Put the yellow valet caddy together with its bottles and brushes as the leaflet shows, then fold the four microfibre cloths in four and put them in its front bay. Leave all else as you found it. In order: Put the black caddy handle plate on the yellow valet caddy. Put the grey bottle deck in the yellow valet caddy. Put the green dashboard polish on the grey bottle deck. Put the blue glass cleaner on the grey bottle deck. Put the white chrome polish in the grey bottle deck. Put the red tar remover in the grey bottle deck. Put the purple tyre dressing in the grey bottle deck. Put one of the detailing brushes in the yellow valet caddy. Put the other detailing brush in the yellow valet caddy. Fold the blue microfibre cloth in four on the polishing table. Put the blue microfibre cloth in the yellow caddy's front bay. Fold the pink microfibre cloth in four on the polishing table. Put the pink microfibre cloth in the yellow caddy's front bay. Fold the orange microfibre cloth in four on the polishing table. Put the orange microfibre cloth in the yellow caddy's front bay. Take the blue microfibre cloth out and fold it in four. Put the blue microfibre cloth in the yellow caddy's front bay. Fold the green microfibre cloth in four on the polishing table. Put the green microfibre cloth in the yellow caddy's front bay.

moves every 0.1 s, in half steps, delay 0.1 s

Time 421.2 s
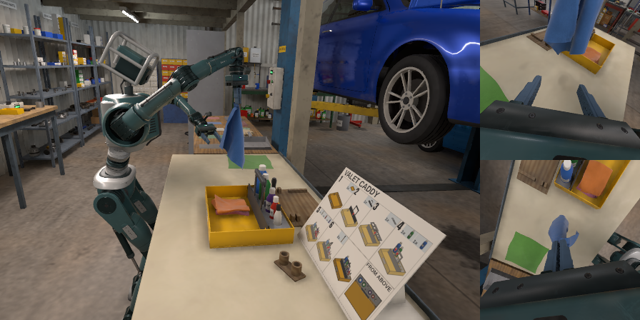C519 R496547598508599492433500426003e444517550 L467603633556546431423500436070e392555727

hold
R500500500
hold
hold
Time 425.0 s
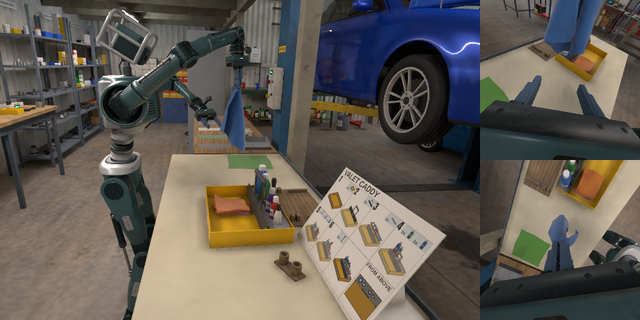C519 R496526598508599492433500426003e443495549 L467582633556546431423500436070e392533727

hold
hold
L499500486490502503476
L497500472478504506500
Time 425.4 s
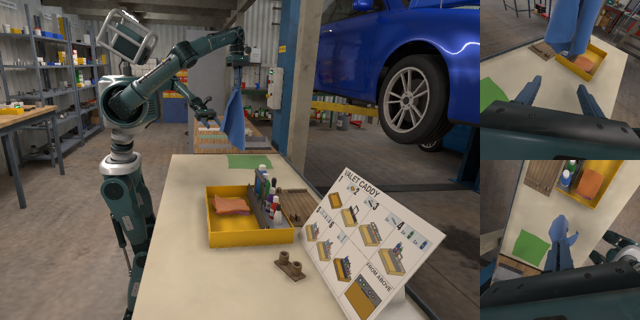C519 R496526598508599492433500426003e443495549 L467582633556545431423499436070e392533727

L497502466472506507500
L497500466472506507500
L495500468473504509500
L495496470473504509500e516528495
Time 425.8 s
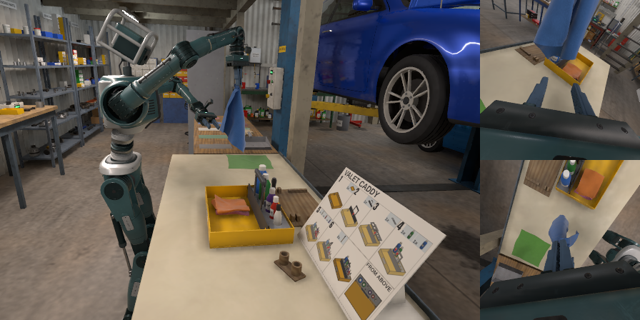C519 R496526598508599492433500426003e443495549 L467582626551534421421483441046e396536725

L495496472473504509500e516526495
L498496474472504507500e516526495
L498494474472502507500e517526492
R500500500 L498496476473502509500e519526492
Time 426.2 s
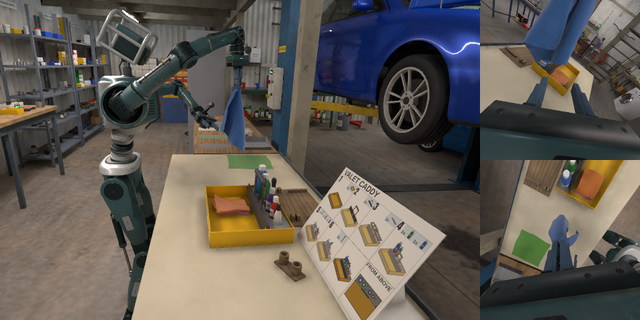C519 R496526598508599492433500426003e443496550 L466581620547521414421468448046e399541724

L498494480473502509500
L498494482473502509500
L498492482472502507500
L498494484472502507500
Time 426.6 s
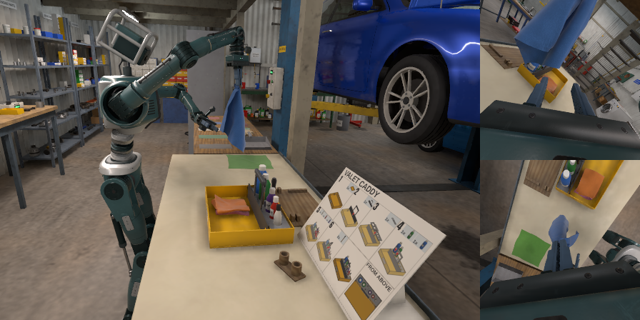C519 R496526598508599492433500426003e443495550 L465580616545506411423453457046e402546723

L499494486471500509500
L499492488473500509500
L501496494484500505500
L500498498494500501500
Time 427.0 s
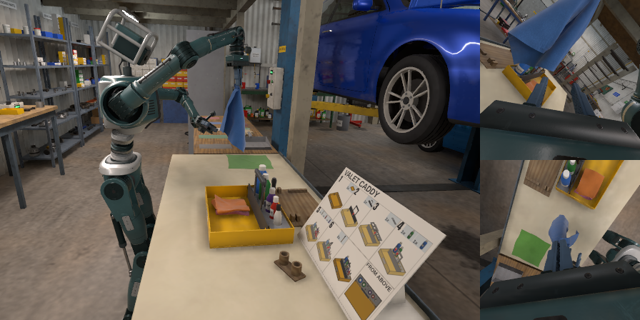C519 R496526598508599492433500426003e443496550 L465579613545492411425442468046e405552721

L500500500
hold
L500500500498500500500
L502502500490500503500
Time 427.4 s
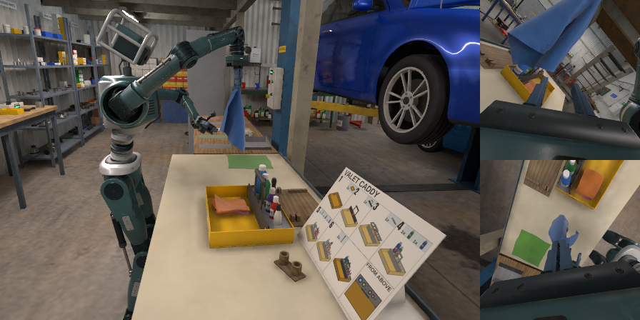C519 R496526598508599492433500426003e443496550 L465578613545491411425441469046e405552720

L506504499478498506500
L508504501472496507500
L508504501472496507500
L508504501472498507500
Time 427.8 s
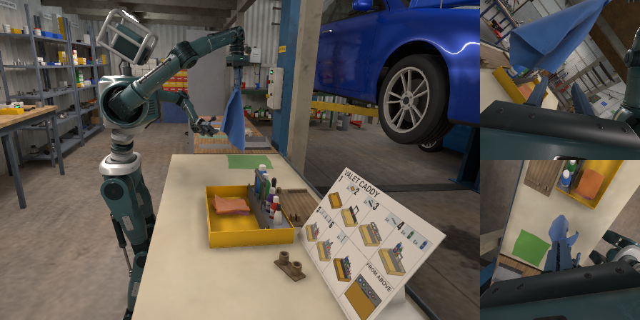C519 R496526598508599492433500426003e443496550 L466579613547479414428434477046e407557719

L508506501471498509500
L508506501471496509500e514528483
L506506501472496507500
L506504501472498507500
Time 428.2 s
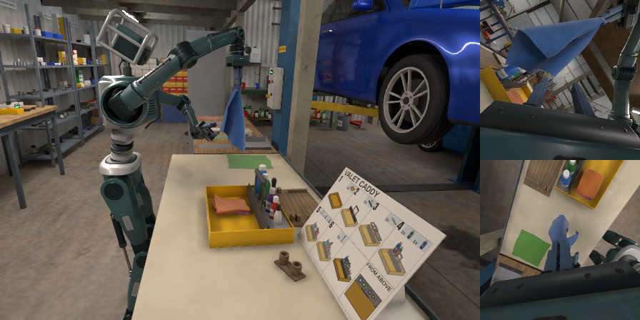C519 R496526598508599492433500426003e443496550 L468580613550465421433427490046e409563716

L508504503472498507500
L508506503471496507500
L508508503471496507500
L508506501472496507500
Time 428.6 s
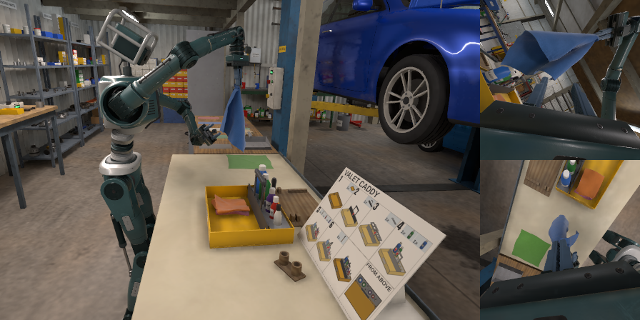C519 R496526598508599492433500426003e443496550 L470581614553452430437423505046e411570711

L508506501473496509500
L516508500472496507500
L522510498472494507500
L528512495472492507500
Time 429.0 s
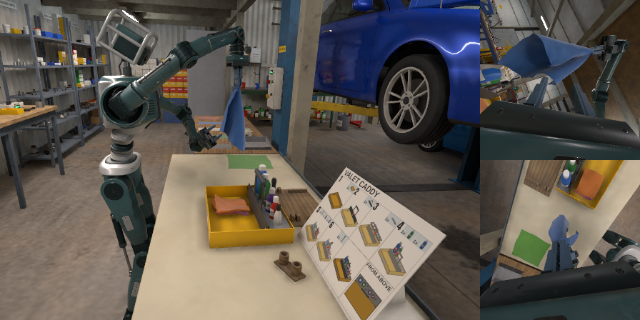C519 R496526598508599492433500426003e443496550 L472583614557442442440422518046e412578706

L528512493472492507500
L528512495472492505500
L524512496474492504500e514530456
L516508498482496504500
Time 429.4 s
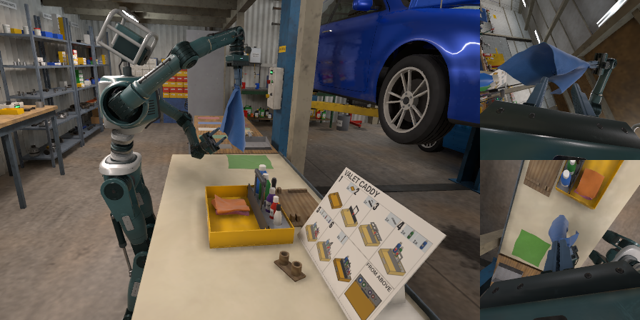C519 R496526598508599492433500426003e443496550 L478585613563435458442424531046e414586697

hold
L500500500
hold
hold
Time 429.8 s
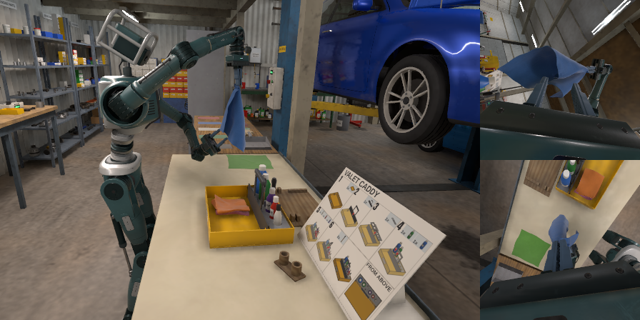C519 R496526598508599492433500426003e443496550 L479586613564433462443425534046e416588694

hold
L508492495
L515482491
L519478488
L519480488
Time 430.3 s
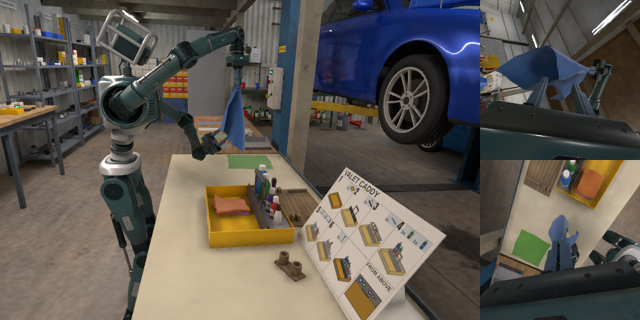C519 R496526598508599492433500426003e443496550 L481584611564433462443425534046e417587693

L519480488
L519480488
L519478488
L519480488
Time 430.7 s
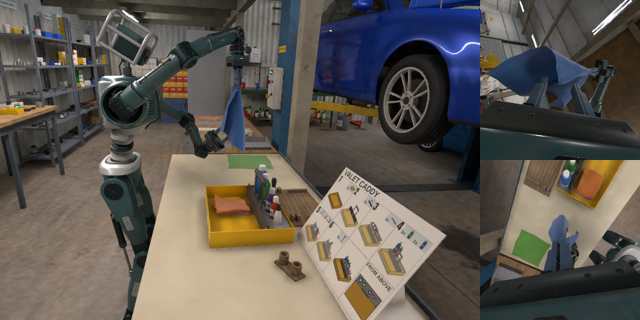C519 R496526598508599492433500426003e443496550 L485580609564433462443425534046e419586691

L519480490
L519480490500498500500
L519478488
L517480488
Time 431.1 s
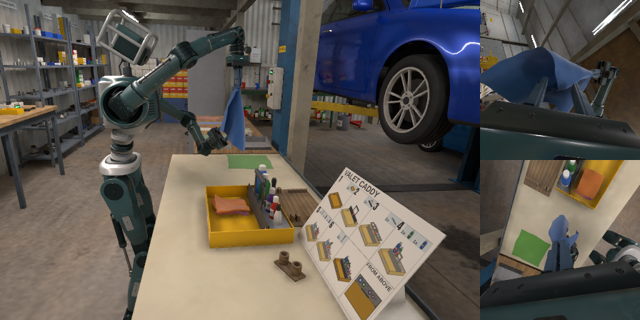C519 R496526598508599492433500426003e443496550 L489575607564433462442425534046e421585690

L512488495
hold
L500500500
hold
hold
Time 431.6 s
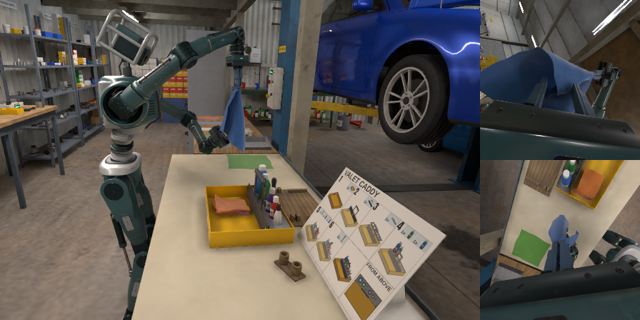C519 R496526598508599492433500426003e443496550 L491573606564433462442425534046e423584688

L500500500500500500460
L500500500500500500460
L500502500500500500460
hold
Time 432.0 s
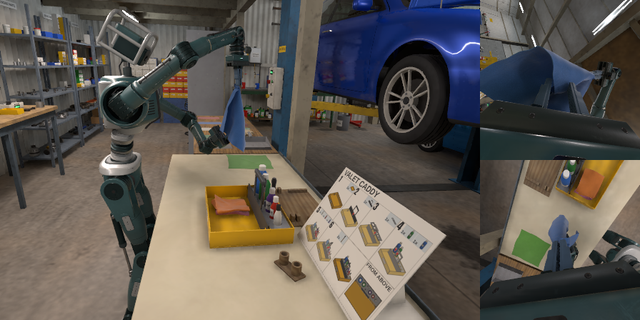C519 R496526598508599492433500426003e443496550 L491573606564433462442425534027e423584688

hold
hold
hold
hold
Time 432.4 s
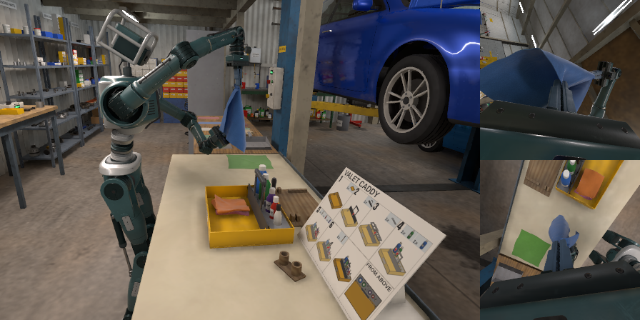C519 R496526598508599492433500426003e443496550 L491573606564433462442425534002e422584688

hold
hold
hold
hold
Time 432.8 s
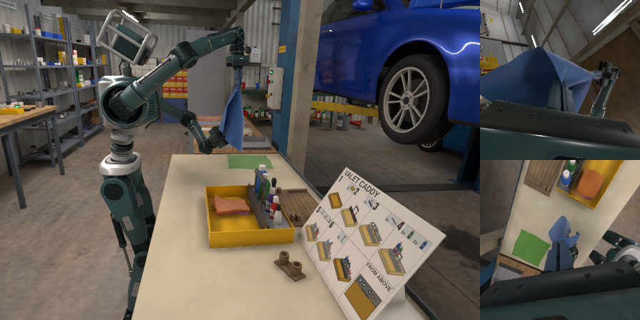C519 R496526598508599492433500426003e443496550 L491573606564433462442425534002e422584688

hold
hold
hold
hold
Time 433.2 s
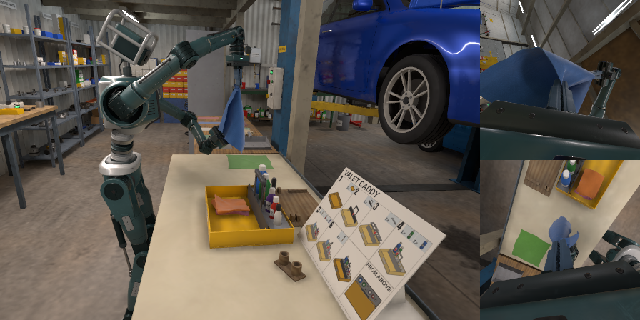C519 R496526598508599492433500426003e443496550 L491573605564433462442425534002e422584688

hold
hold
hold
hold
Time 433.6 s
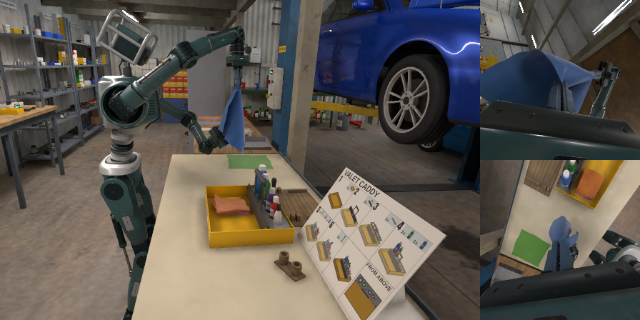C519 R496526598508599492433500426003e443496550 L491573606564433462442425534002e422584688

hold
hold
hold
hold
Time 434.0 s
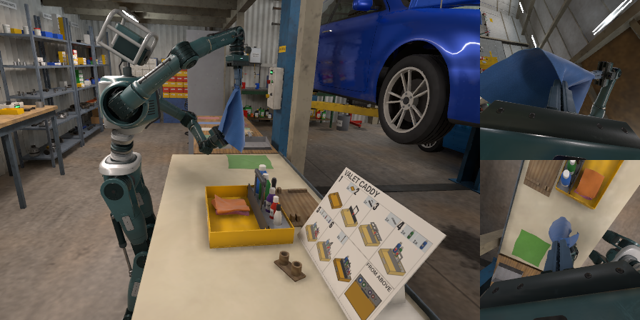C519 R496526598508599492433500426003e443496550 L491573606564433462442425534002e422584688

hold
hold
hold
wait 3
Le486518499
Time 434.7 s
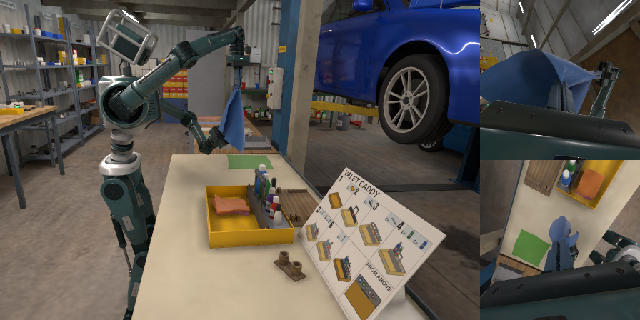C519 R496526598508599492433500426003e443496550 L491573606564433462442425534002e422584688

Le472534501
L500500500e470538499
R498500500 L498498502502502502500e470534501
R492502499500496500500 L492498505505506508500e468522519
